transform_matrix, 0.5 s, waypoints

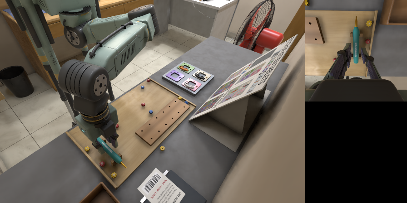R 730 -216 66, 0 0 -100, 8 -100 0, 28. Base. Camera 996 -302 520, -48 50 -72, 70 72 3
matrix: 0.997 0.081 -0.002 0.730 0.081 -0.997 -0.002 -0.216 -0.002 0.001 -1.000 0.066; gripper: 0.028
base: 0.000 0.000 0.000

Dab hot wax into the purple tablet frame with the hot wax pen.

matrix: 0.997 0.080 -0.001 0.730 0.080 -0.997 -0.002 -0.216 -0.002 0.002 -1.000 0.043
